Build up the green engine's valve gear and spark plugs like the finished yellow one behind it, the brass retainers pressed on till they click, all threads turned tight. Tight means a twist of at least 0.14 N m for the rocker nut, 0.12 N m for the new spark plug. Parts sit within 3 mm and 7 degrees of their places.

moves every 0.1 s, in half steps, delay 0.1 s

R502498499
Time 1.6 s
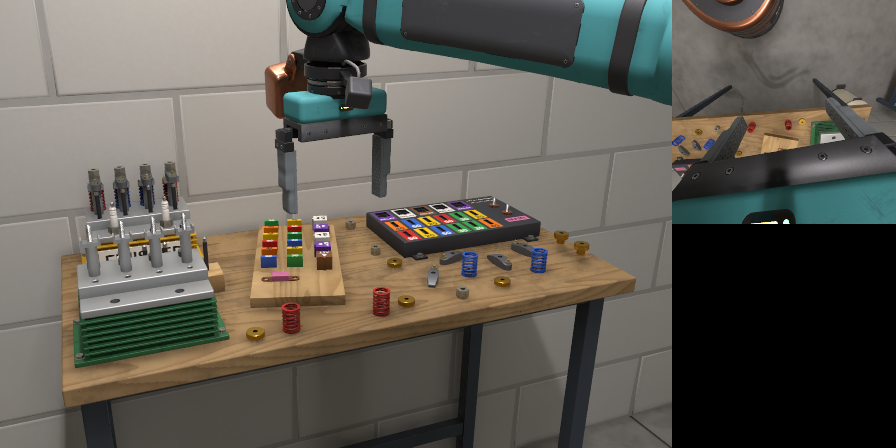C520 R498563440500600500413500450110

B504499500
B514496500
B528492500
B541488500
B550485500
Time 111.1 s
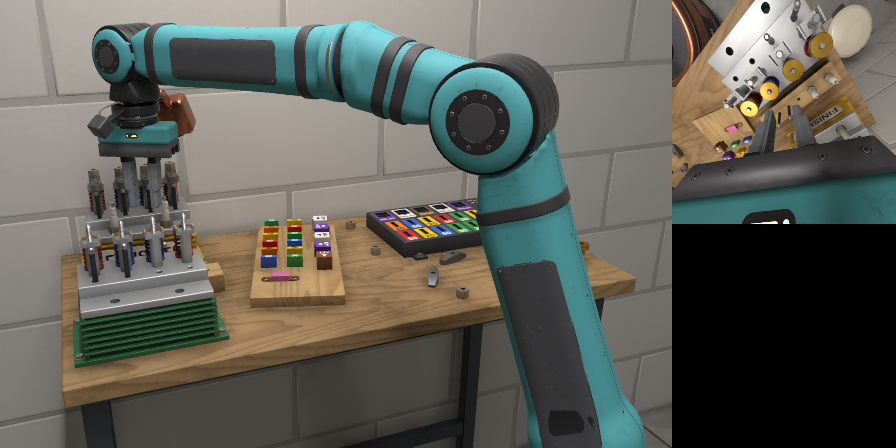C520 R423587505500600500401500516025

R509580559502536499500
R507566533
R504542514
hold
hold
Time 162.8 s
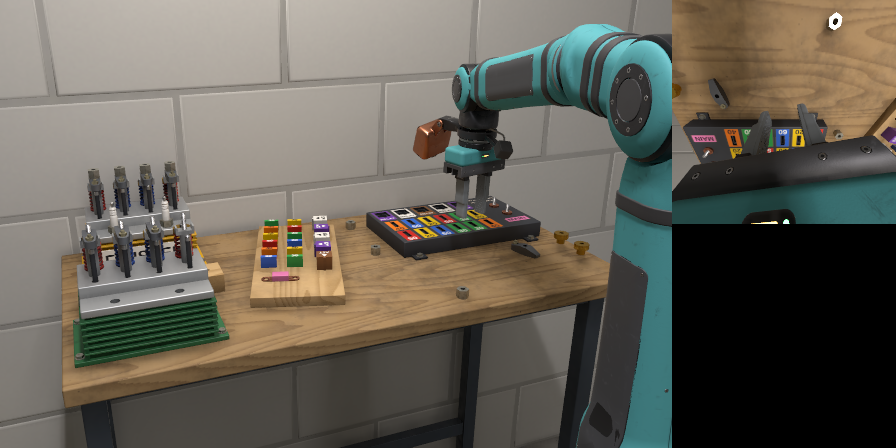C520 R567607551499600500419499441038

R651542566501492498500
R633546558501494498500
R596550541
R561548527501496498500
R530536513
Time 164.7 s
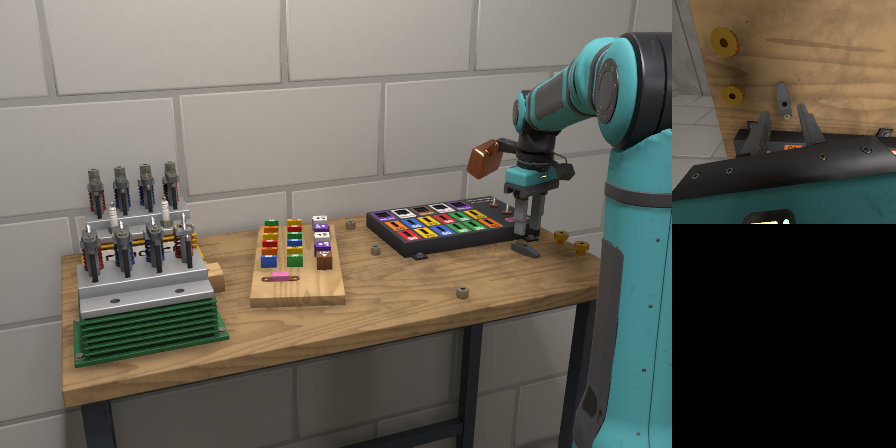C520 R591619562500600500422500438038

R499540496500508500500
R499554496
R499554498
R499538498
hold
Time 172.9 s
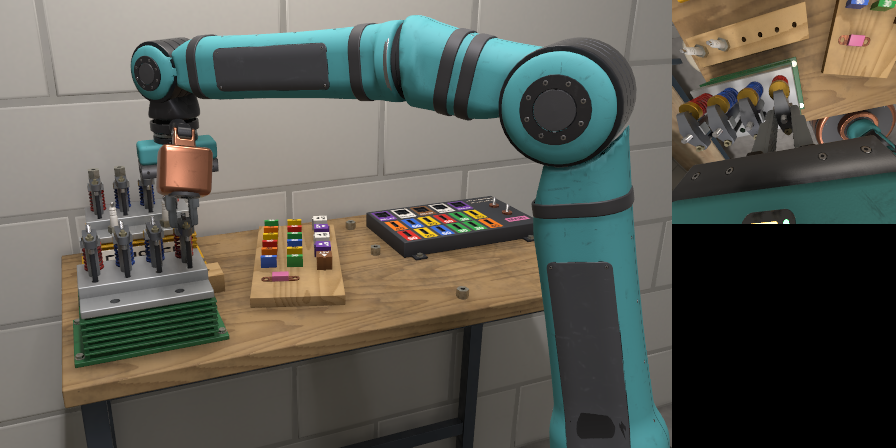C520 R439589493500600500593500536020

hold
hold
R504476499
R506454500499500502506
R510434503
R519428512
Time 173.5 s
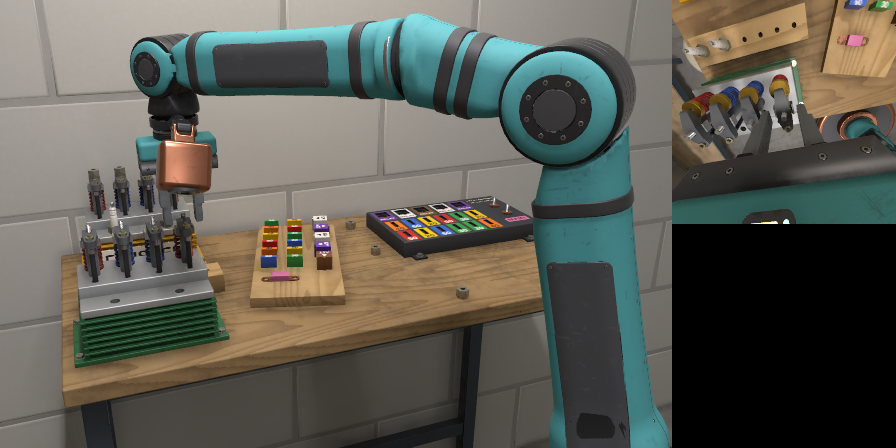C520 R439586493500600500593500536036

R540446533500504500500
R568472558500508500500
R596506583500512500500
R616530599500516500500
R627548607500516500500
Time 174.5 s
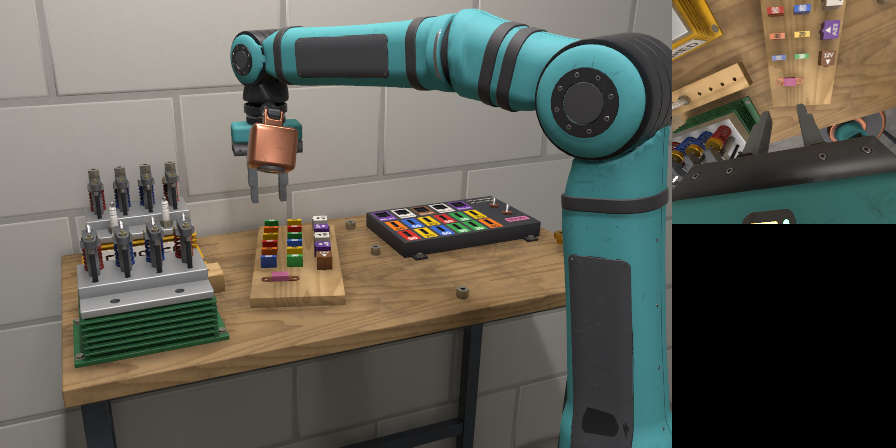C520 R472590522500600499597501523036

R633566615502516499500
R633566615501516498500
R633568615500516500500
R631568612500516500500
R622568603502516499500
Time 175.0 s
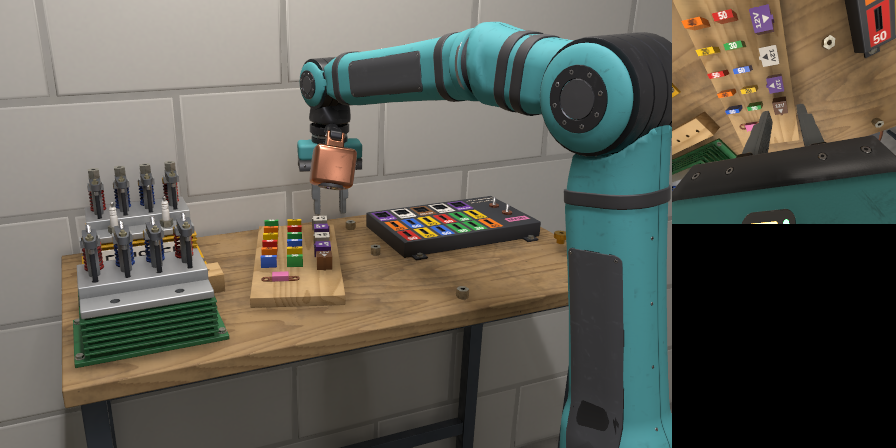C520 R497603544500600499599501512036

R607568590502514499500
R578566567
R550560542501506498500
R525542520501504498500
hold
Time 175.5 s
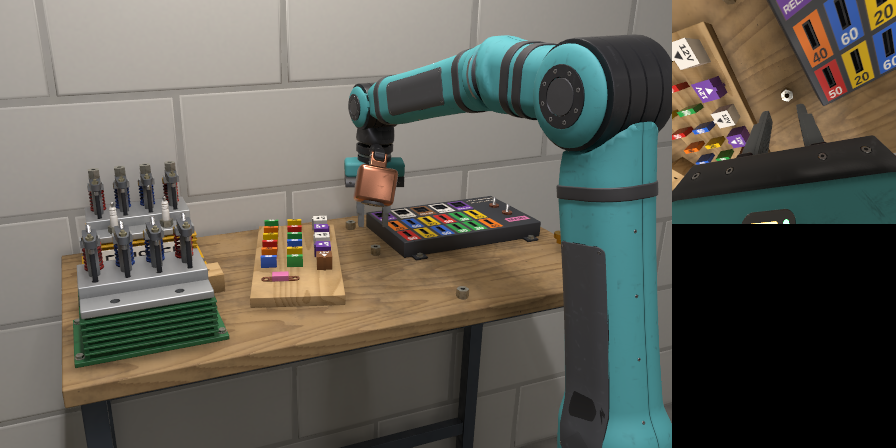C520 R516616560499600499600501503036

hold
hold
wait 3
R499498498
R497498497
hold
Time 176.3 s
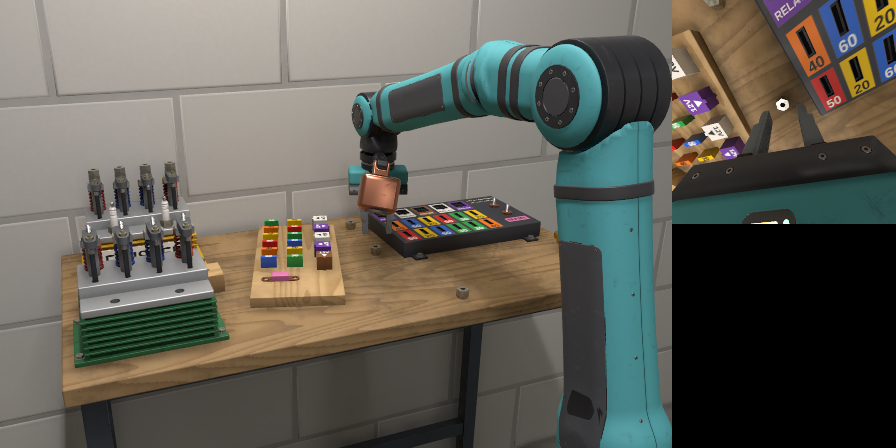C520 R517619561500600500600500502036

hold
hold
hold
R501520498500504500500
R501540498500508500500
R501556498
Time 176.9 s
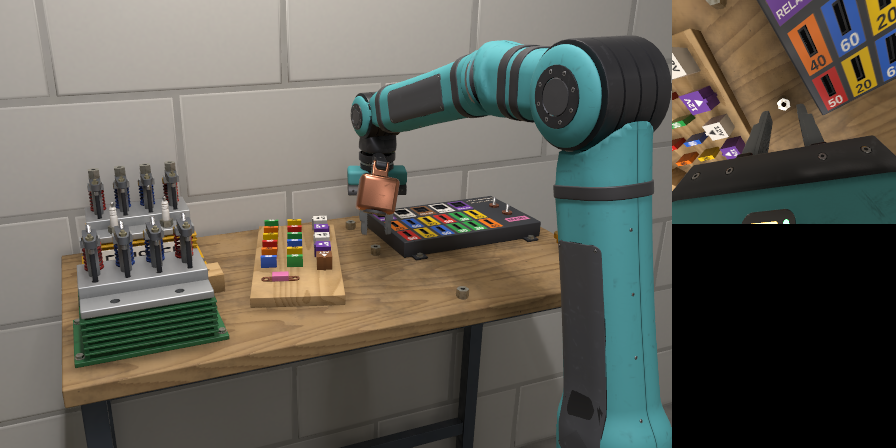C520 R517621561500600500600500502036

R501554498
R501538498
hold
hold
hold
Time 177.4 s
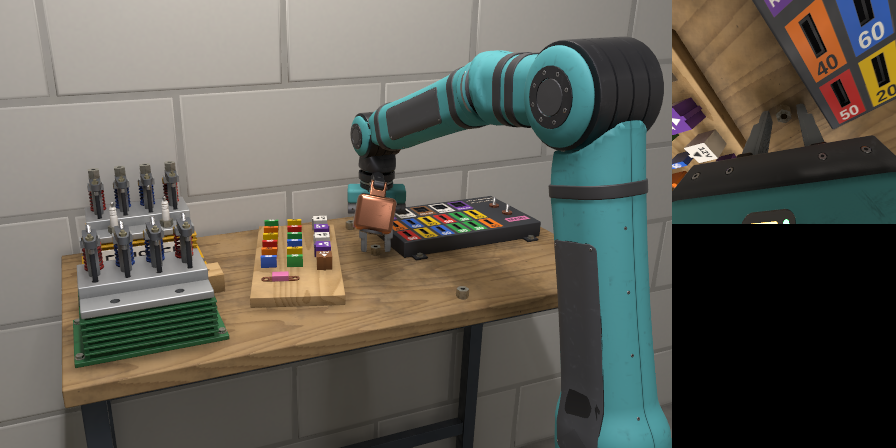C520 R517629561500600499600500499036

hold
R501498498502500501464
hold
hold
hold
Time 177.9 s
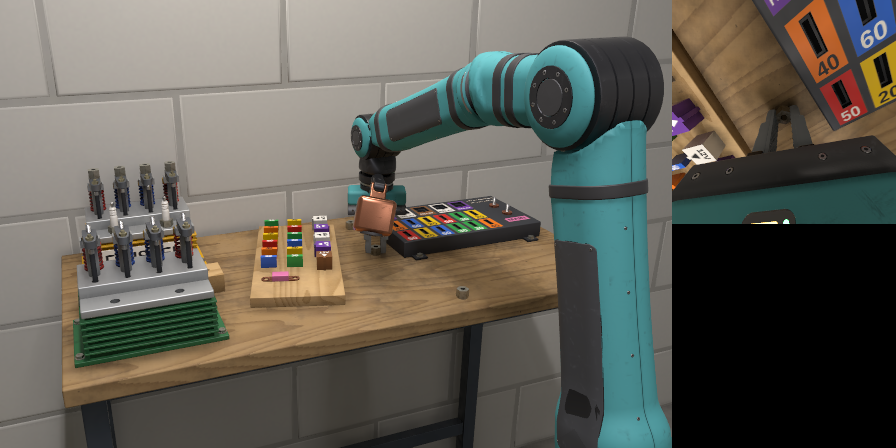C520 R517629561500600500600500499018

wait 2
R501476498
R495452494
R479420481500494500500
R455398463500488500500
R423392442500480500500
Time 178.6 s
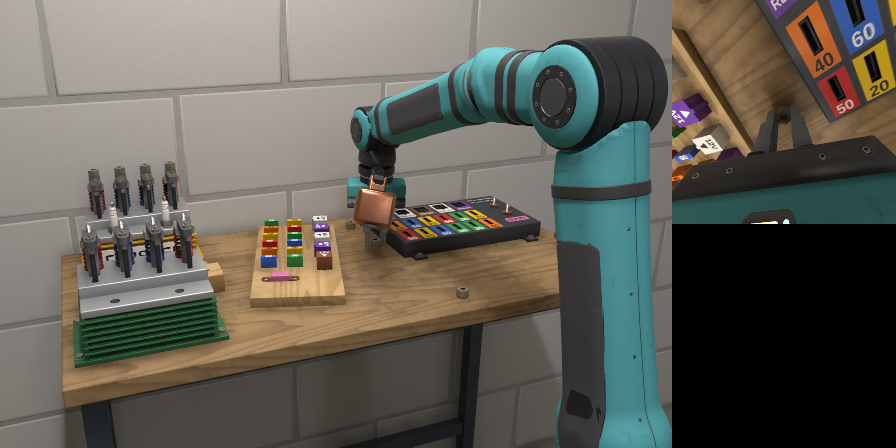C520 R516624561500600500600500499018

R400396424500476500500
R381412410500470500500
R371424401499468502500
R364432395499466502500
R363440394498466501500
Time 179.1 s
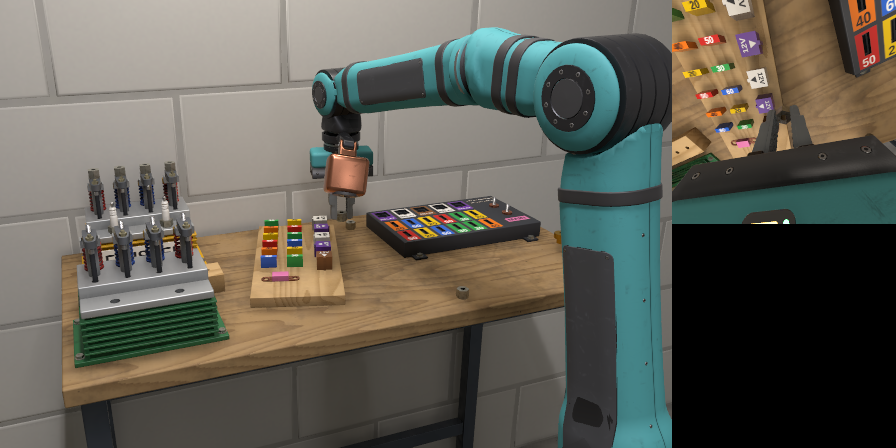C520 R497606547500600501599500516018

R361442394498464501500
R361444394498464501500
R361444394499464502500
R361446394499464502500
R361444394499464502500
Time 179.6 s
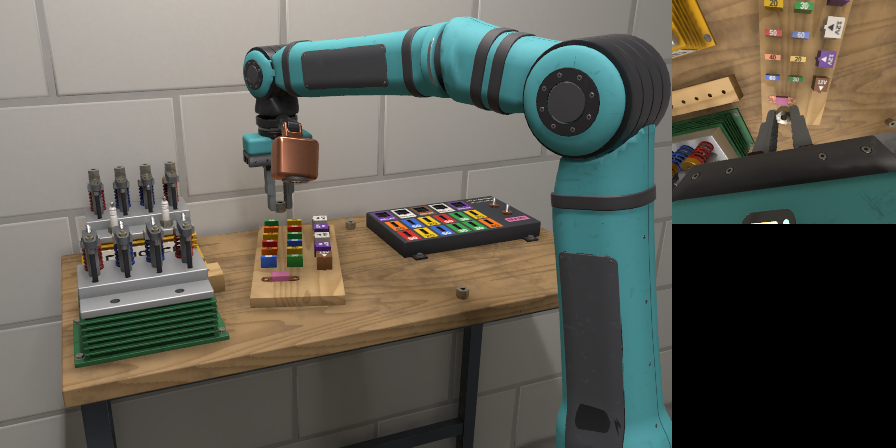C520 R468593525500600500592500540018

R361444394500464500500
R361444394500466500500
R361446394499466502500
R361446394498466501500
R363446394498464501500
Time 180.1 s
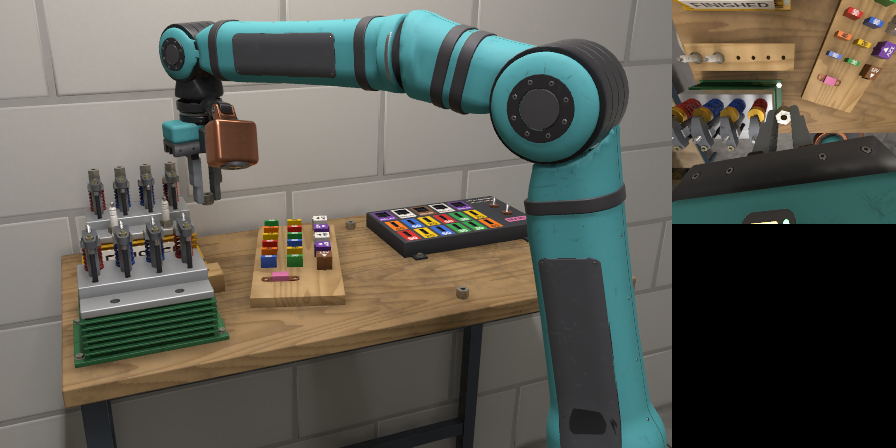C520 R443584507501600501581499558018

R363452394499464502500
R366460397499466502500
R381480408499470502500
R400502422499474502500
R433524446499482502500
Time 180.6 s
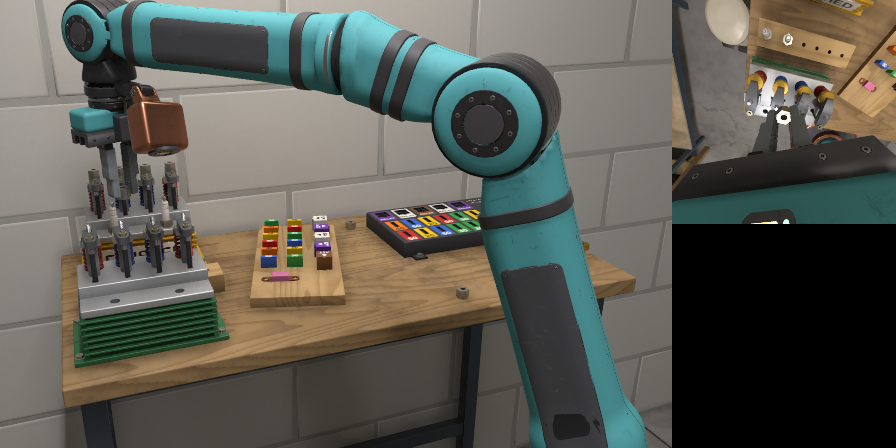C520 R416575487500600500566500575018

R462534468
R484530485500494500500
hold
hold
hold
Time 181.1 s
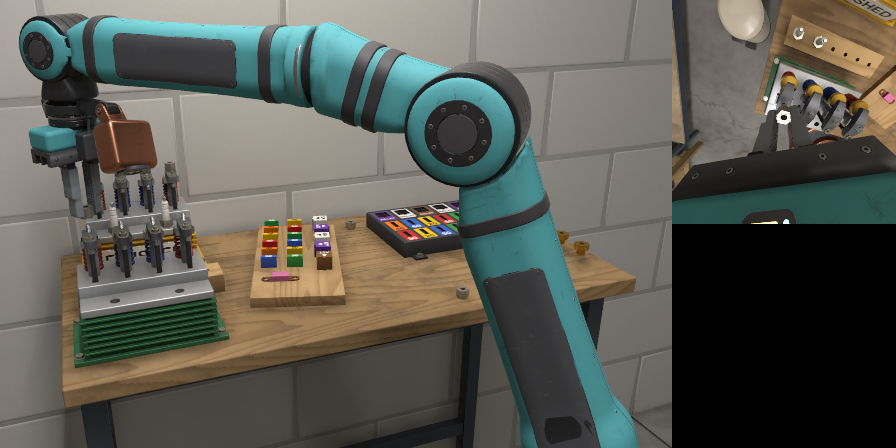C520 R407581480500600500559500581018

hold
hold
R502496499
hold
R504494499
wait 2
R504504499
R504514501
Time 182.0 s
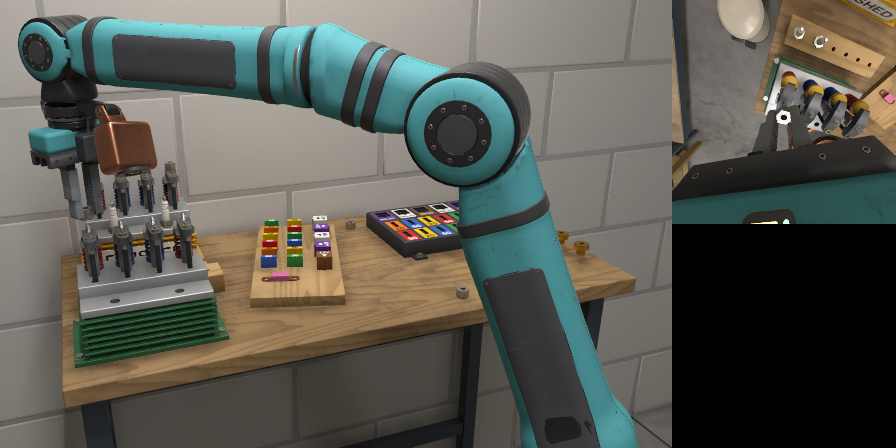C520 R407581480500600500559500581018

R504520501
R502520501
R502512499
hold
hold
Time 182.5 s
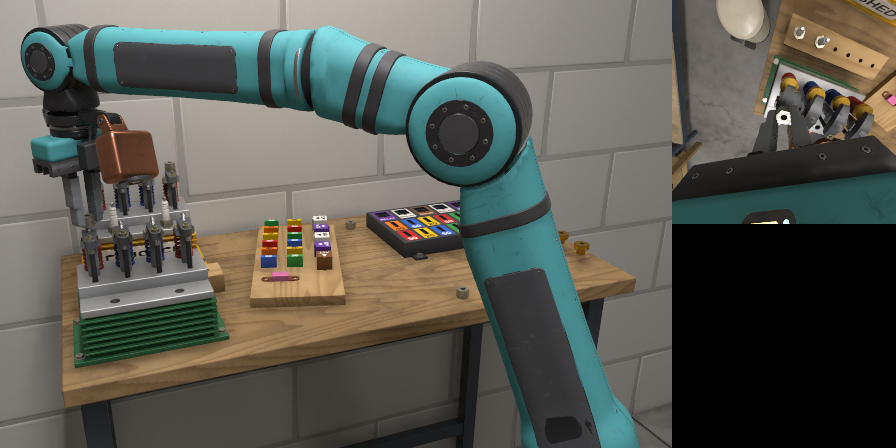C520 R407584480500600500559500581018

hold
R504496499500546500500
R502496499500592500500
R502496499500630500500
R502496499500646500500
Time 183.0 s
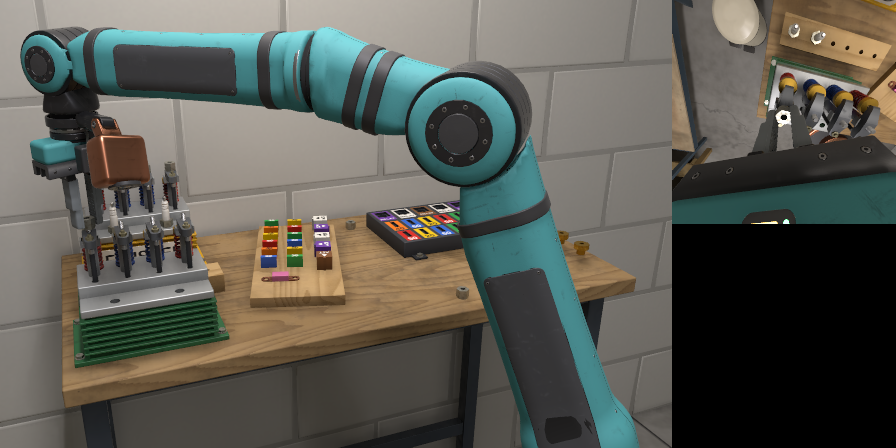C520 R407585480500600500572500569018

R504496499500652500500
R504496499500654500500
R504496499500654500500
R504496499502654501500
R504496499502654501500
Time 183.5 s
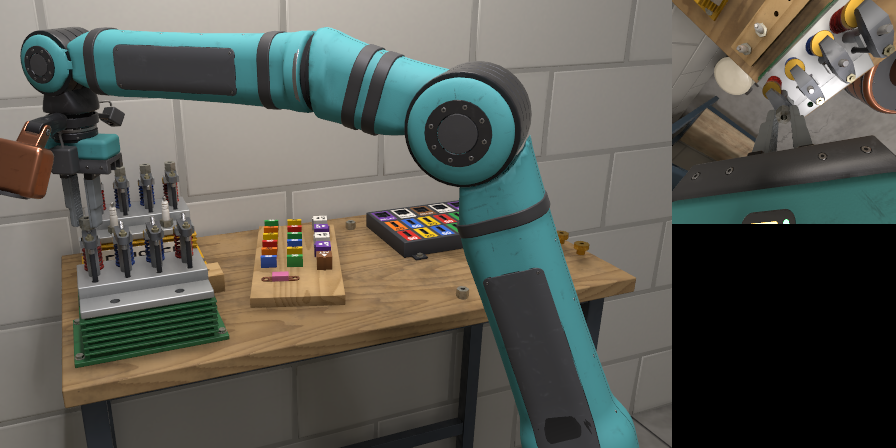C520 R407585480500600500597500476018

R504496499500652500500
R506496500501652498500
R506496500501654498500
R507496498501654498500
R507496498501654498500
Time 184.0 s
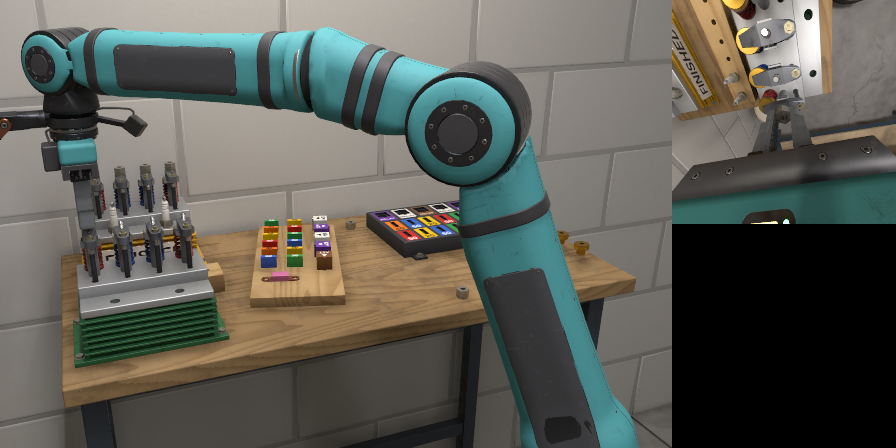C520 R407585480499600500529500404018

R507496498501654498500
R507496498501654498500
R507496498501654498500
R507496498501652498500
R507496498499652498500
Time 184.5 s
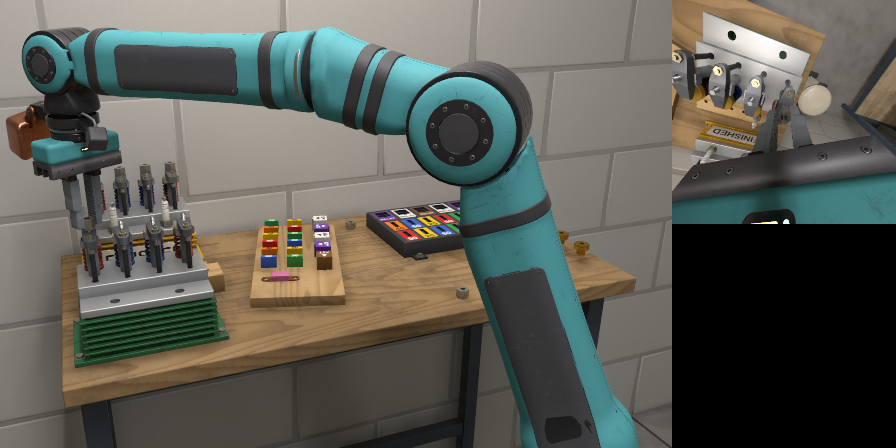C520 R407585481499600500432500426018

R505496497499652498500
R506496495499654498500
R506496495499654498500
R506496495499654498500
R505496497499654498500
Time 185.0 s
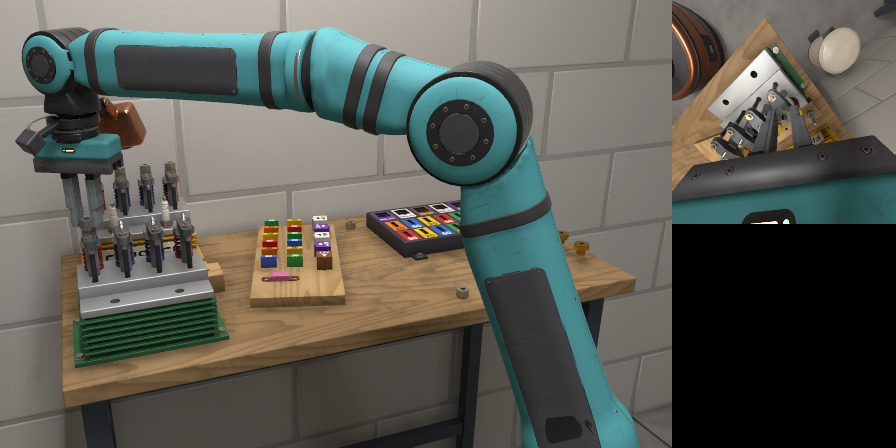C520 R407585481499600501402499520018

R505496497498654499500
R503496497498654499500
R503496497498652499500
R503496497498646499500
R503496497498608499500
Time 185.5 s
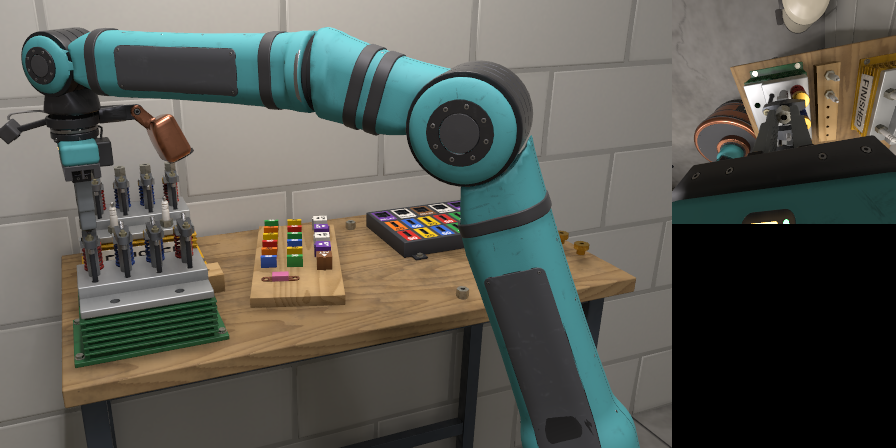C520 R407585480500600501468499595018

R503496497498564499510
hold
R502498499498500499500
R502498501500456500500
R502498501499408502500
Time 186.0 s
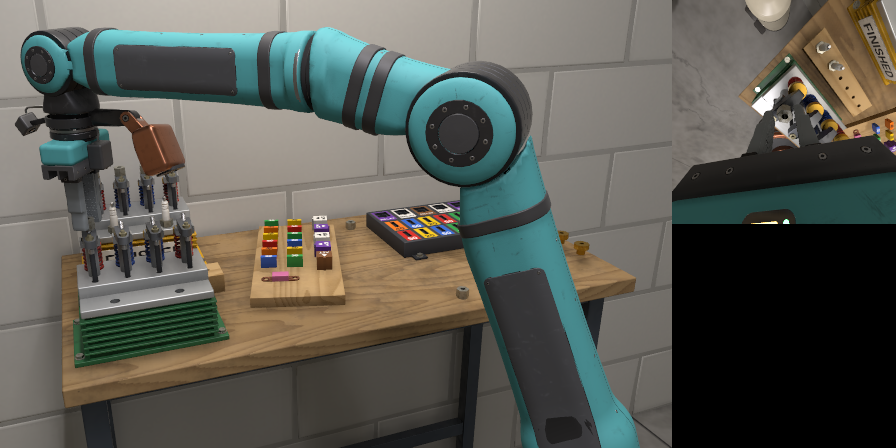C520 R407585480500600500514500599028

R504496499499374502500
R504496499499356502500
R504496499500350500500
R502498499500346500500
R502498499500346500500
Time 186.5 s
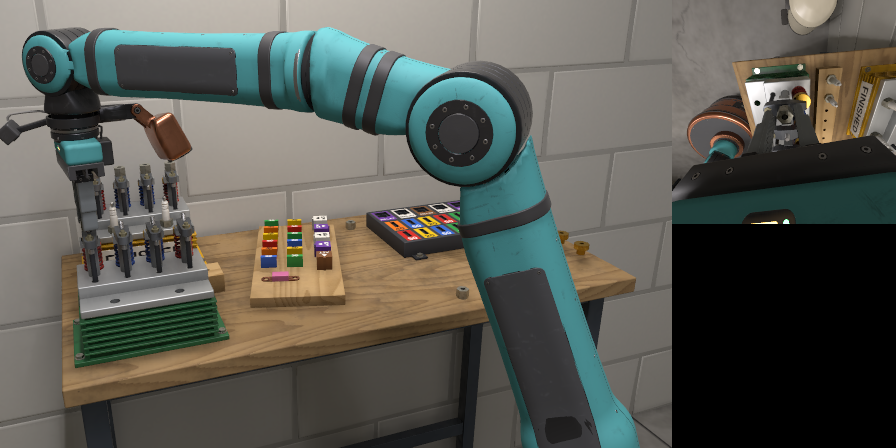C520 R407585480500600499434501575028

R502498499499346502500
R502496499499346502500
R502496499499346502500
R502496499499346502500
R502496501499346502500
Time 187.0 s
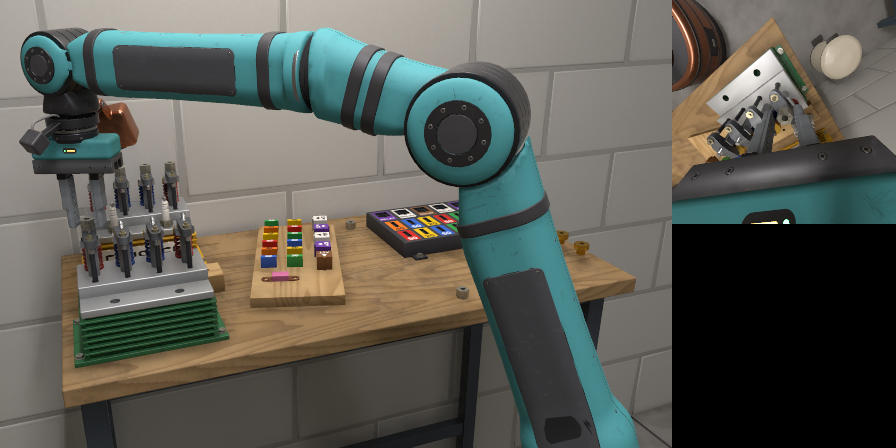C520 R407585480501600500400501491028

R504496501499346502500
R504496501499346502500
R504498499499346502500
R502498499499346502500
R502498499499346502500
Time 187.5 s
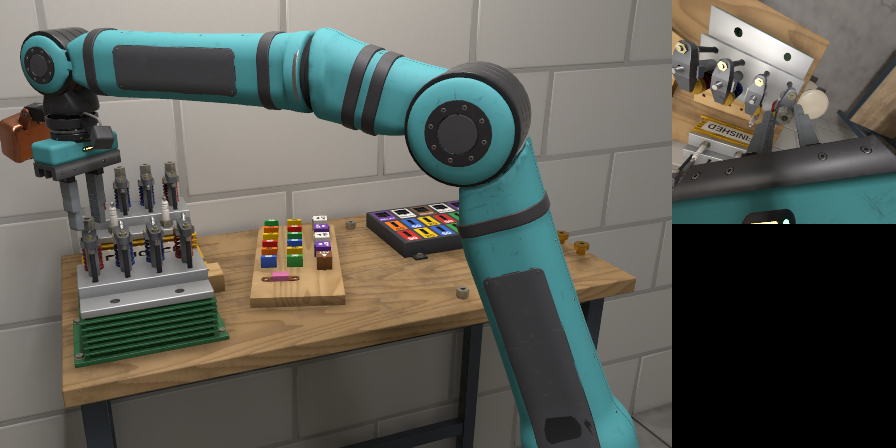C520 R407585480501600500457500410028

R502496499499346502500
R502496499499346502500
R502496499500346500500
R502496501498346499500
R502498501498346499500
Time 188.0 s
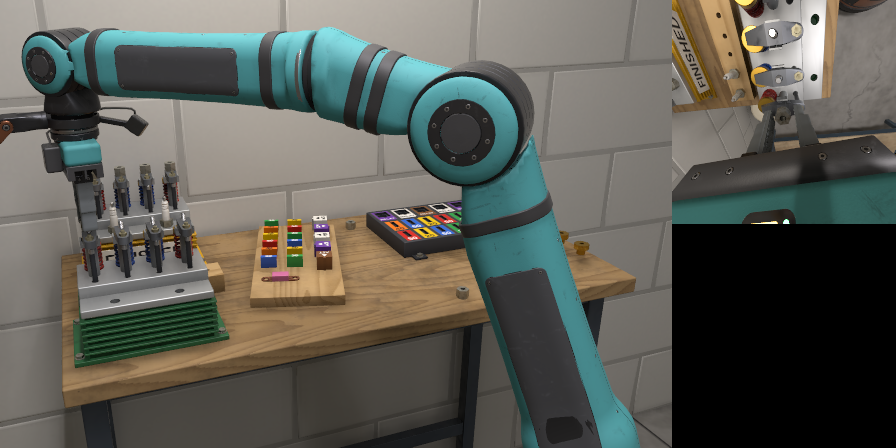C520 R407585480500600501565501424028

R502498501498346499500
R502498499500346500500
R502496499500348500500
R502496499500384500500
R502496499500428500500
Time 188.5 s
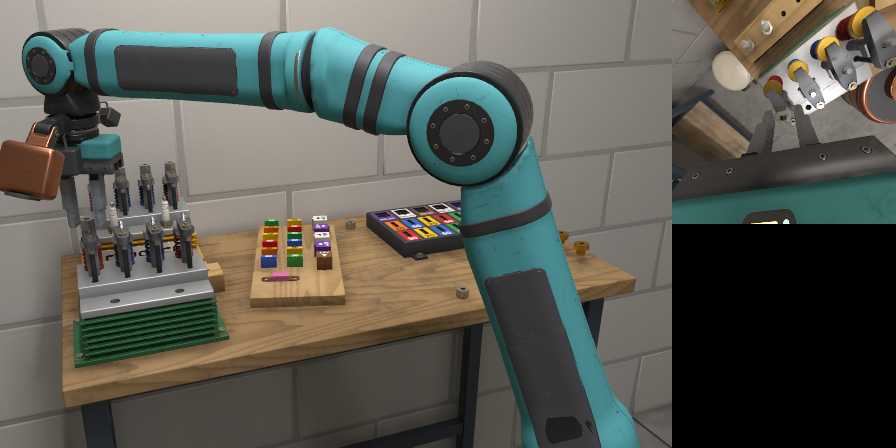C520 R407585480500600500599500516028

hold
hold
hold
hold
R504496499500500500472
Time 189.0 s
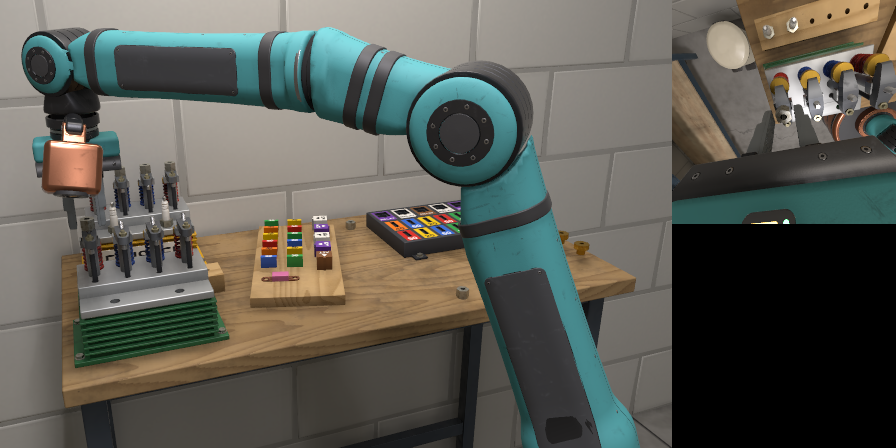C520 R407585480500600500593500537028

hold
hold
hold
R504496499500504500500
R504498499500538500500
R504498499500582500500
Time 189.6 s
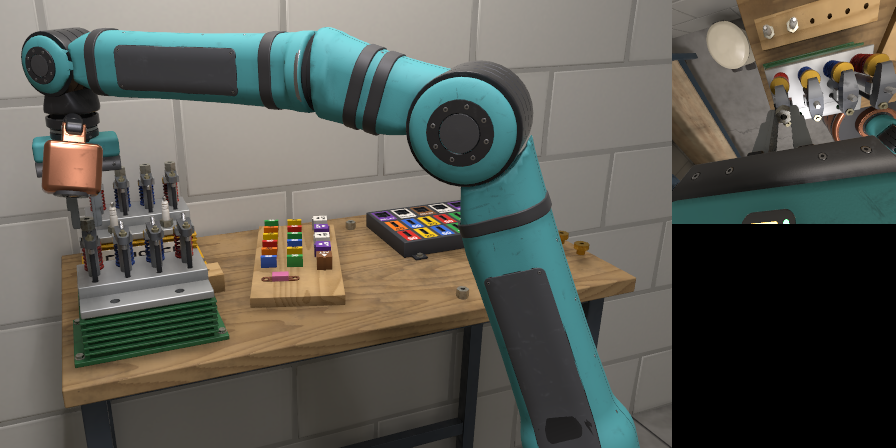C520 R407585480500600500593500537018

R504498499500622500500
R504498499500642500500
R504498499500652500500
R504498499500654500500
R506498500500656500500
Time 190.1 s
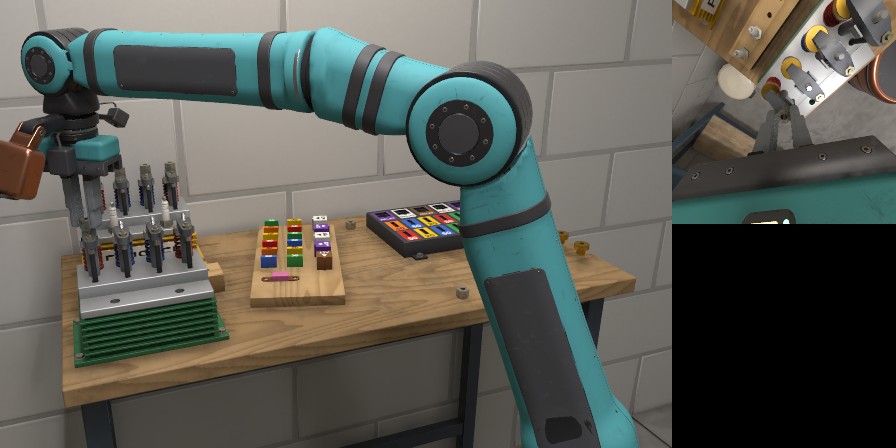C520 R407585480500600500590500457018

R506498500500656500500
R506498500501656498500
R506498500501656498500
R507498498501656498500
R507498498501656498500
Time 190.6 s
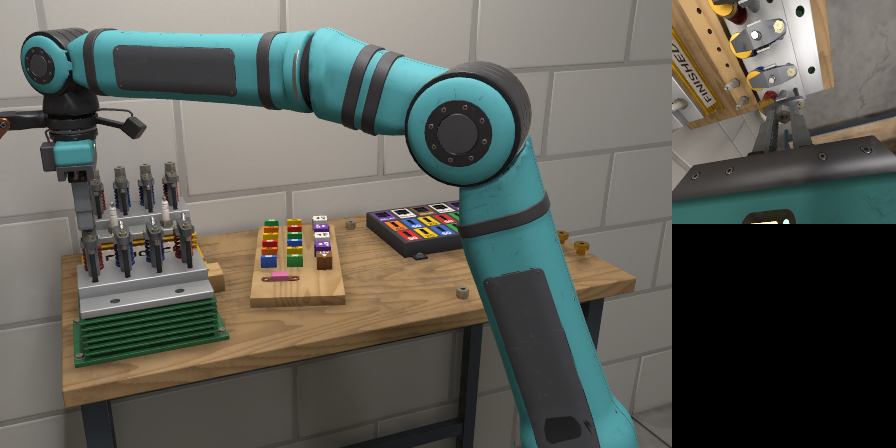C520 R407585480500600500519500402018

R507498498501654498500
R507498498501654498500
R507498498501656498500
R507498496501656498500
R507498496499656498500
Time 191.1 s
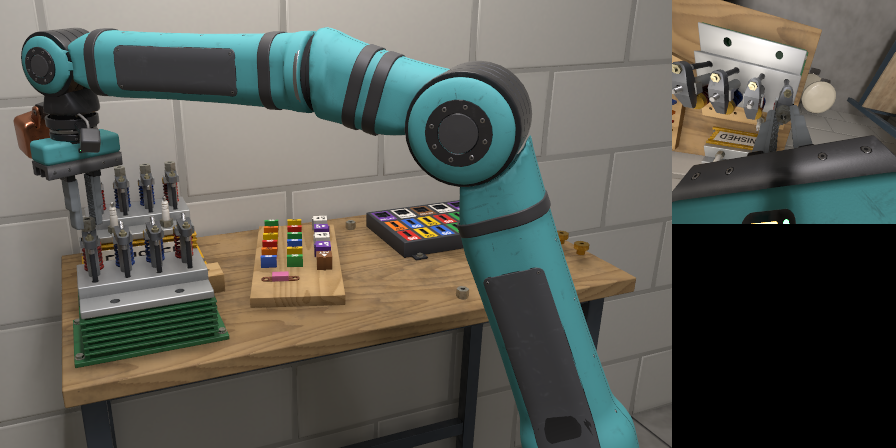C520 R407585481499600500425500434018

R506498495499656498500
R506498495499656498500
R506498495499656498500
R506498495499654498500
R504498495498654499500
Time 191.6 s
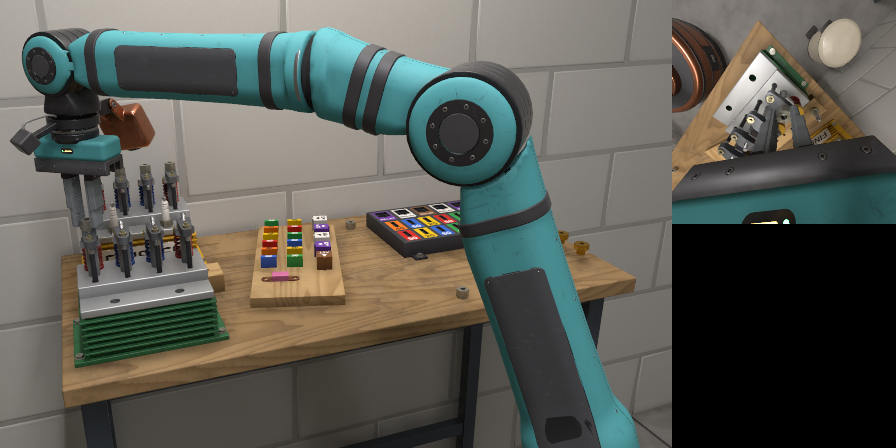C520 R407585481500600500405500531018

R504498495498656499500
R503498497498656499500
R503498497498656499500
R503498497498626499500
R503498497498582499510
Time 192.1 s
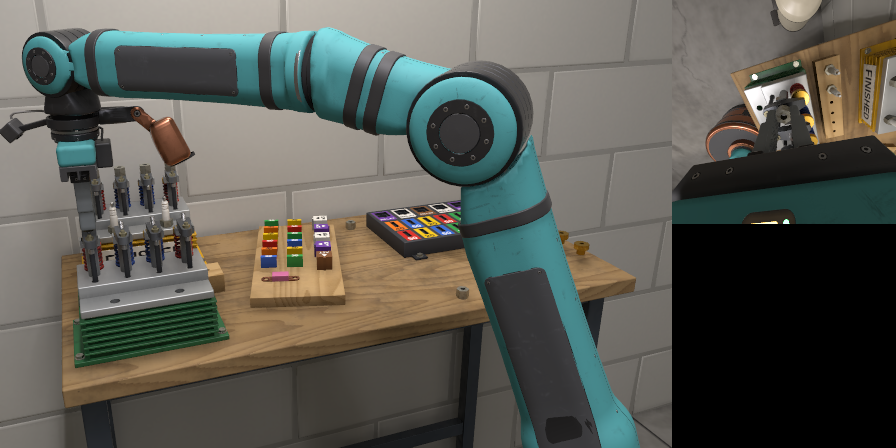C520 R407585480500600500489500599018

hold
hold
R502496499
hold
R502496501500472500500
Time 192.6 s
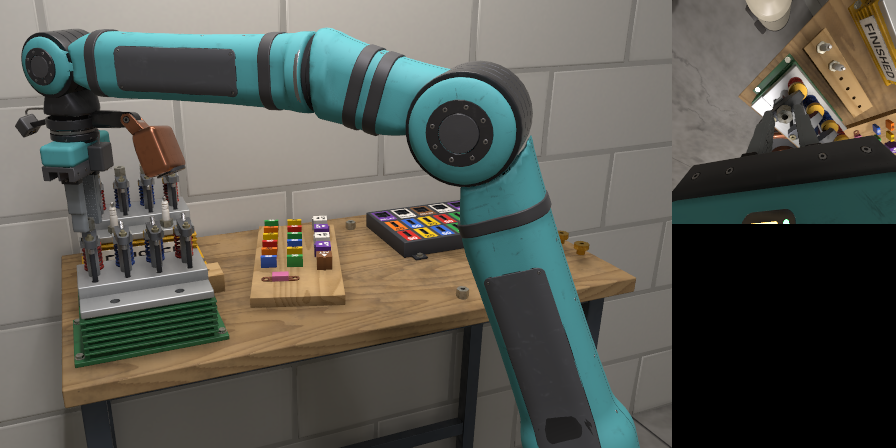C520 R407585480500600500514500599028

R502496501500426500500
R502496499500386500500
R502496499499362502500
R504498499499352502500
R504498499499348502500
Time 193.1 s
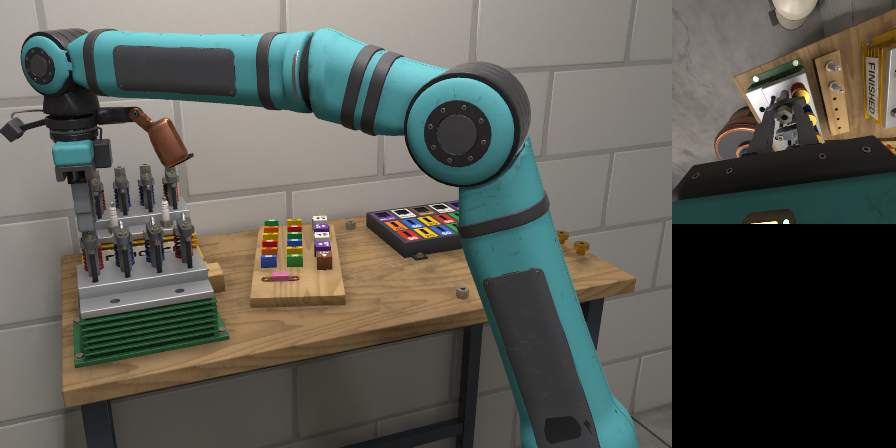C520 R407585480500600499467501594028

R504498499500346500500
R502496499502346501500
R502496499501346502500
R502496499499346502500
R502496499499346502500
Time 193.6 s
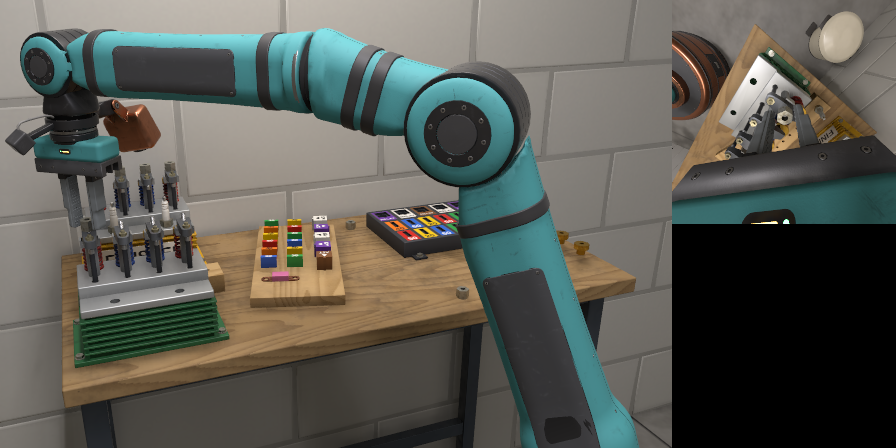C520 R407585480501600500400501510028

R502496501499346502500
R502498501499346502500
R504496499499346502500
R504496499499346502500
R502496499499346502500
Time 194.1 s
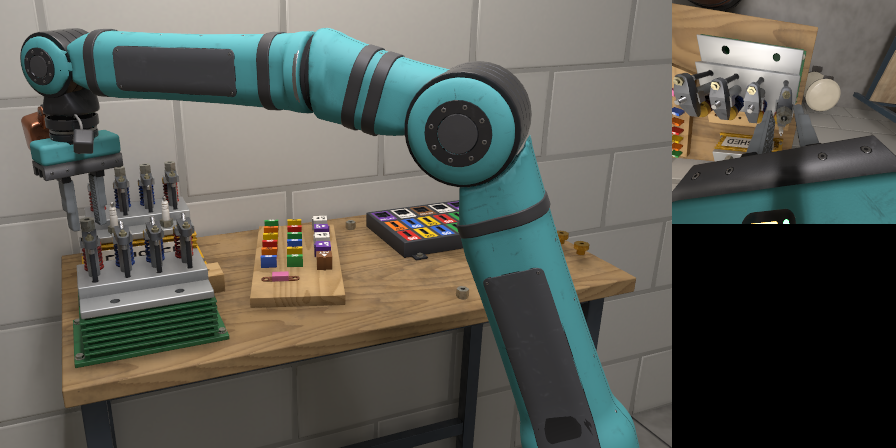C520 R407585480500600500441500419028

R502498499500346500500
R502498499500346500500
R502498499500346500500
R502496501498346501500
R502496501498346501500
